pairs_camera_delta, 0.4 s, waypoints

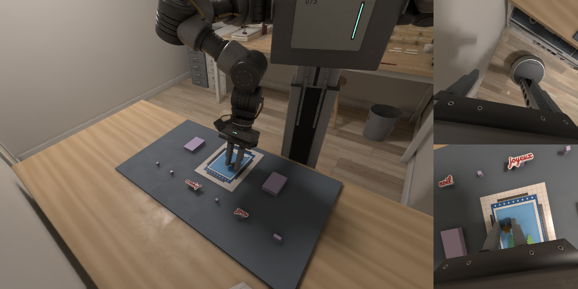R 50 59 675, -16 92 37, -78 -34 52, 24. L 682 -134 460, 8 77 63, -91 -20 35, 110. Camera 516, -8 -77 -64

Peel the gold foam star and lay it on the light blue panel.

R: position x=+0 y=+5 z=+3 rotation rx=+0.1 ry=+0.9 rz=+0.7 grip=-2 | L: position x=+0 y=+0 z=+0
